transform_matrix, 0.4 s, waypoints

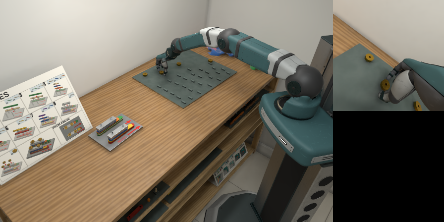R 367 -712 24, 0 0 -100, 37 -93 0, 23, tips 15 20 124, 15 73 126, 6 44 74. Base. Camera 715 676 924, -21 -74 -64, -97 24 3
matrix: 0.927 0.375 0.003 0.367 0.375 -0.927 -0.001 -0.712 0.003 0.002 -1.000 0.024; gripper: 0.023; thumb: 0.015 0.020 0.124; index: 0.015 0.073 0.126; middle: 0.006 0.044 0.074
base: 0.000 0.000 0.000

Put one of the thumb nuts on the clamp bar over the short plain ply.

matrix: 0.928 0.374 0.002 0.367 0.374 -0.928 -0.002 -0.711 0.001 0.003 -1.000 0.025; gripper: 0.016; thumb: 0.015 0.025 0.124; index: 0.015 0.068 0.126
